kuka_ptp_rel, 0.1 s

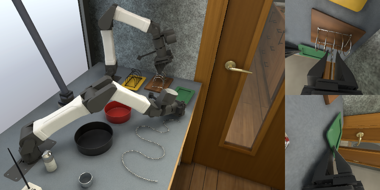R joints 44 66 62 -17 69 76, 486 251 795, 38 86 -34, 4 35 93, 9. L joints -21 -2 114 49 85 -13, 341 402 871, 34 4 -94, -12 99 0, 25. Camera 639 -622 1427, -30 77 -56, 93 37 1

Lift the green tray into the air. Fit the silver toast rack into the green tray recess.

R: PTP_REL {A1 0.02, A2 0.00, A3 -0.82, A4 -2.10, A5 -0.33, A6 0.65}
R: GRIP(0.0)
L: GRIP(0.0)
